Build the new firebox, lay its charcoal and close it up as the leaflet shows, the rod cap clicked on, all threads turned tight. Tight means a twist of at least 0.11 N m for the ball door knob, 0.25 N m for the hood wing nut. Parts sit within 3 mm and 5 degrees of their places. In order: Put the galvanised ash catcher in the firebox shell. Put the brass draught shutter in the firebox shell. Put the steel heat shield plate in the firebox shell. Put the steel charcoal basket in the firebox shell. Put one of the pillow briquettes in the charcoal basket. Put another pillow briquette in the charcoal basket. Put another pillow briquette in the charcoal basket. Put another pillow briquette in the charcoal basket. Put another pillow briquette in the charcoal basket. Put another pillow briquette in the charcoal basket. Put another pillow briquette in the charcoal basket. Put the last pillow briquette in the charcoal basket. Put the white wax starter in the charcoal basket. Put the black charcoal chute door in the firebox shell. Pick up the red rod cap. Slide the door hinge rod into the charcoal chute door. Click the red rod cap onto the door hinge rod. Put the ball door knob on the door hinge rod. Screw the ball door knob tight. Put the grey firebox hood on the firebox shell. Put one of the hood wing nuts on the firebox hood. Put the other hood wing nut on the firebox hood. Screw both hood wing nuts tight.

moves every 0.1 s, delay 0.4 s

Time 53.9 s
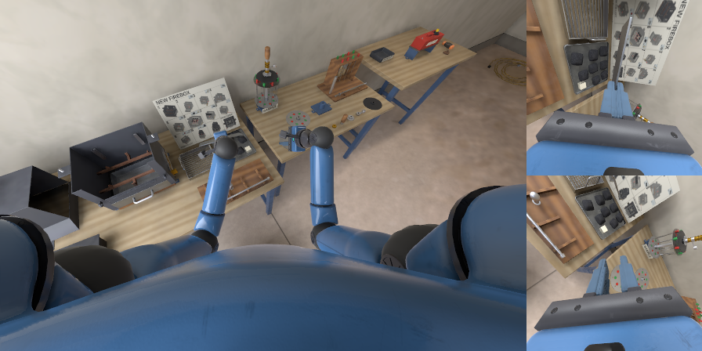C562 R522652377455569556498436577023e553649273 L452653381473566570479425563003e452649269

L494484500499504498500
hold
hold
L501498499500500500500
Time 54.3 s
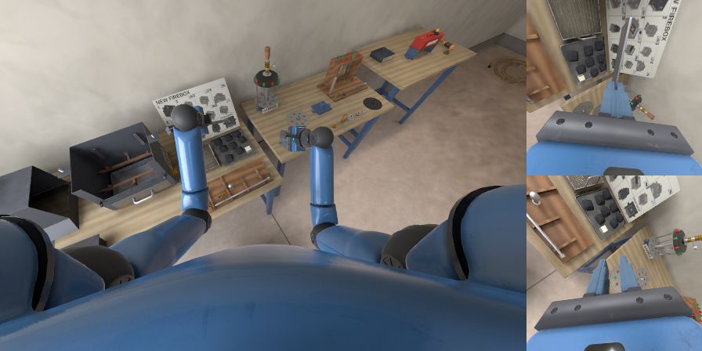C562 R522652377455569556498436577023e553649273 L440634384492575565483435574003e446642285

hold
L500498500501500500500
hold
B501501501
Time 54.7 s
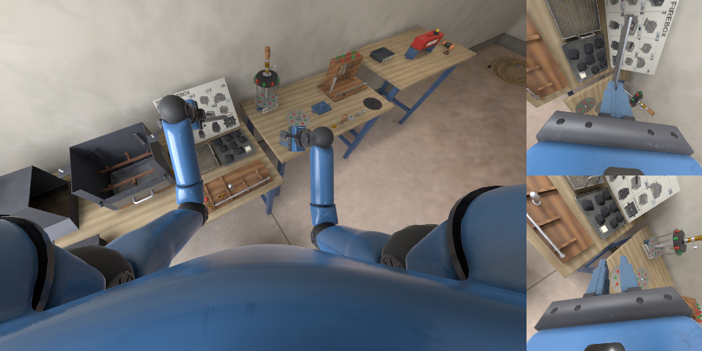C562 R522652377455569556498436577023e553649273 L438630385496577564484436575003e444640289

B503506504
B508515510
B513526517
L494501501 B518537523
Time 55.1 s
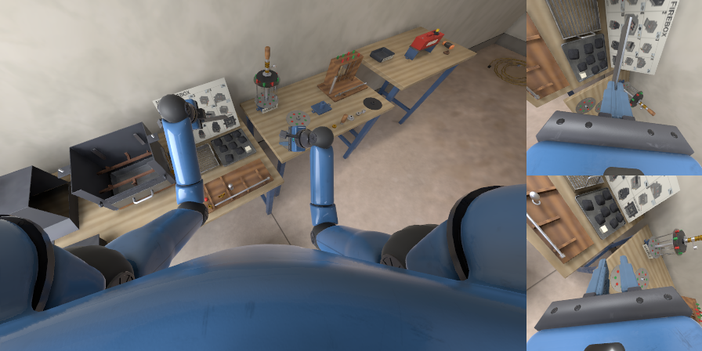C562 R522652377455569556498436577023e553649273 L438630385496577564484436576003e444640289

B522545528
B525552533
B526555536
B526556536
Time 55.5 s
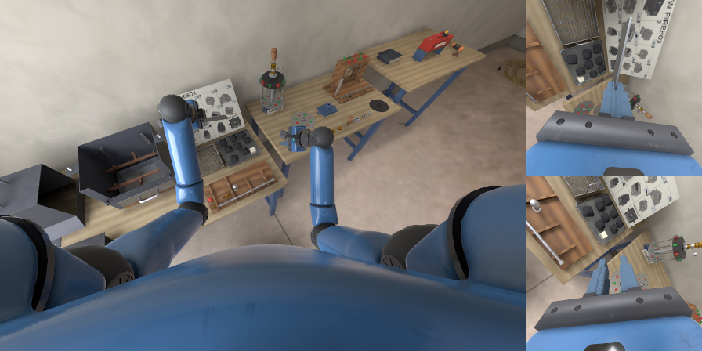C561 R521652377454569557498436577023e550649274 L438629385496577564485436575003e441640290

B526555536
B525553535
B523549532
B520542527
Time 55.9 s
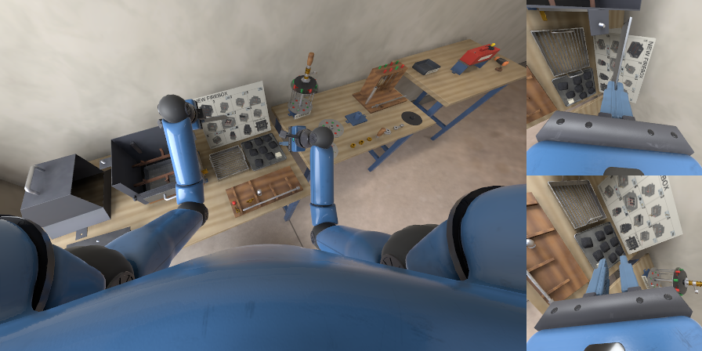C562 R522652377455569556498436577023e553649273 L438630384496577564484437576003e444640288

B516533521
B512523515
B507512509
hold
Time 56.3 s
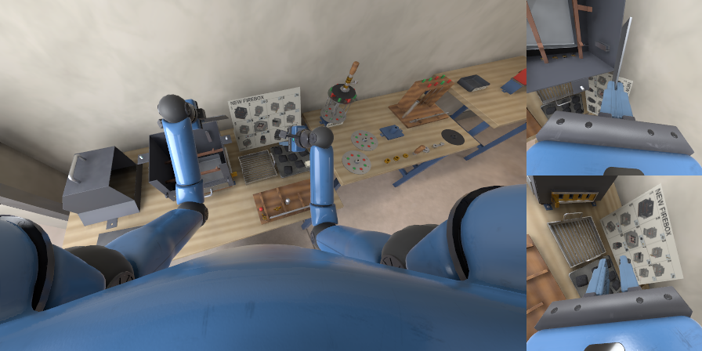C562 R522652377455569556498436577023e553649273 L438630384496577564484437576003e444640289

hold
hold
hold
L497499500501500500500
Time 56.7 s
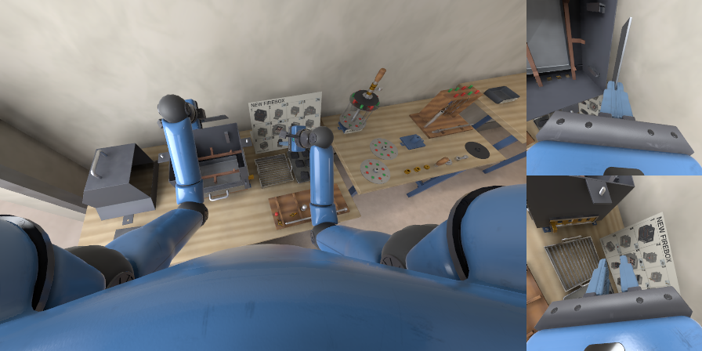C562 R522652377455569556498436577023e555649273 L439630384497577564484437576003e446640288

hold
hold
hold
hold
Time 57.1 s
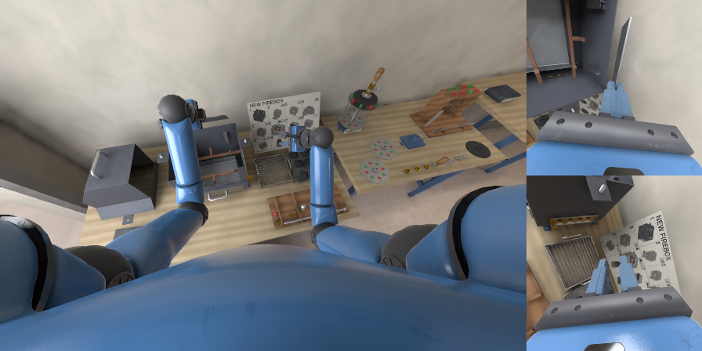C561 R521652377454569556498436577023e552649274 L438630385496577564484436576003e443640289

hold
L501498491503502504500
L502500484504504509500
L501513487498504510500
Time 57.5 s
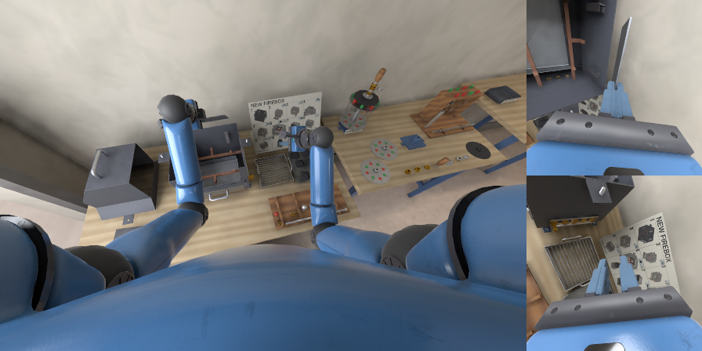C562 R522652377455569556498436577023e553649273 L438630385496577564484436575003e444640289

L499526496491503508500
L495533511483501503500
L492531524478498498500
L490521528476495495500
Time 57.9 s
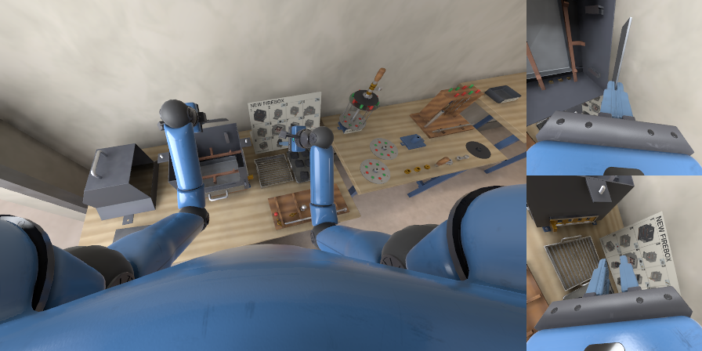C562 R522652377455569556498436577023e553649273 L439630381493575566491433574003e445642285

L490511526477493494500
L489501521479493494500
L489495516481493493500
L491496514484494494500
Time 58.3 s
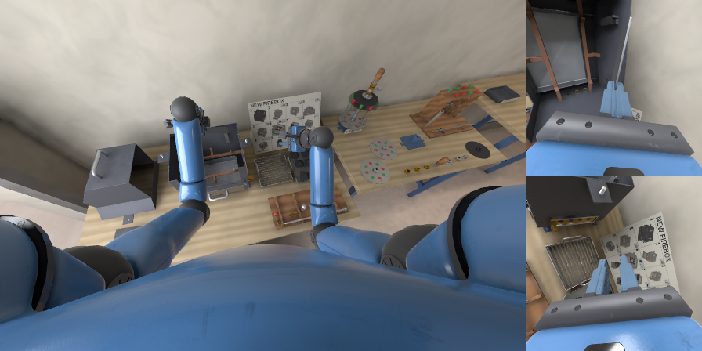C561 R522652377455569557498436577023e553649274 L436644386490588546495453588003e445638293

L492502514489495496500
L495503509494497498500
L498500503
hold
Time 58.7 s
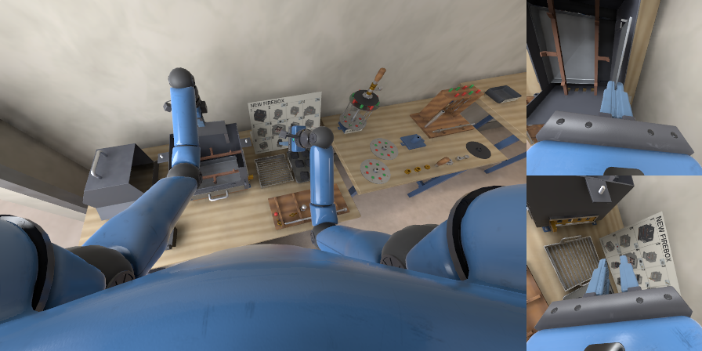C562 R522652377455569556498436577023e553649273 L432647396496599512483488598003e441618314

hold
L501498499500500500500
L500498499
L500499500
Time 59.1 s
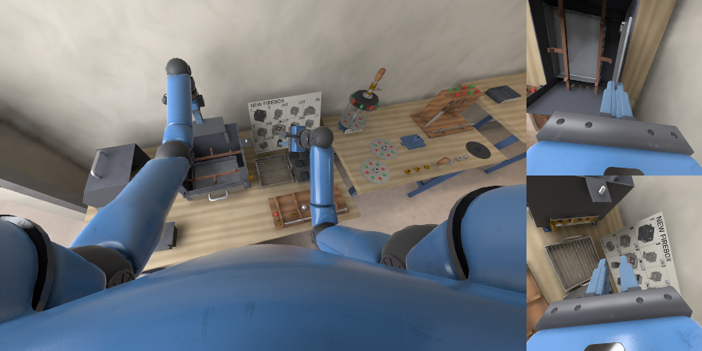C562 R522652377455569556498436577023e553649273 L430649400500600500478500597003e438606321

L498502501499500500500
L497505501
L498506500
L499507500
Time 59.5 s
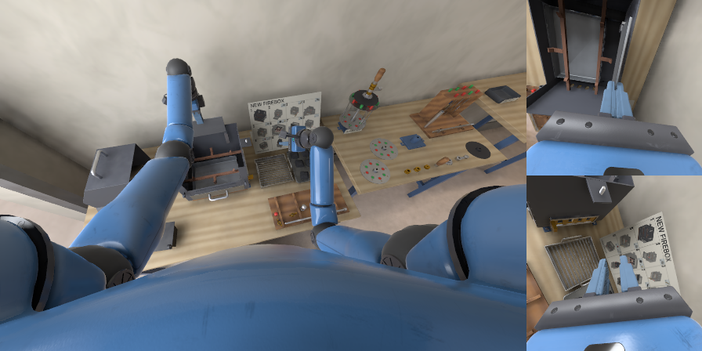C562 R522652377455569556498436577023e553649273 L429649400500600500478500597003e438606322

L500507499
L500509499
L500515499
L500520499
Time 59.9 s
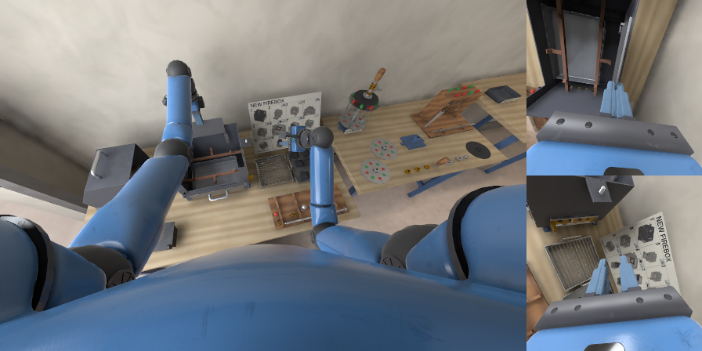C562 R522652377455569556498436577023e553649273 L429651400500600499478501597003e438605322

L501520498501500500500
L501518498502500500500
L501516497502500501500
L501515496501500501510
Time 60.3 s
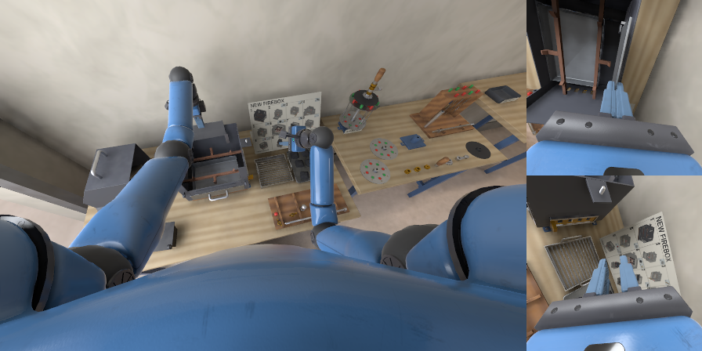C562 R522652377455569556498436577023e553649273 L428657401500600499478501597003e438606322

L501509495500500500509
L501503493
hold
hold
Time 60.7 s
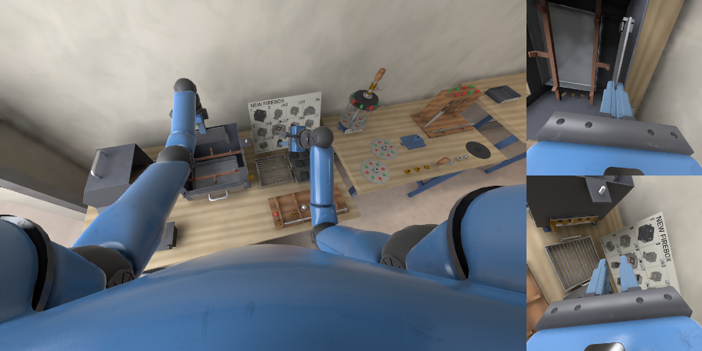C562 R522652377455569556498436577023e553649273 L429666400499600502477498597003e438610319

hold
hold
hold
hold
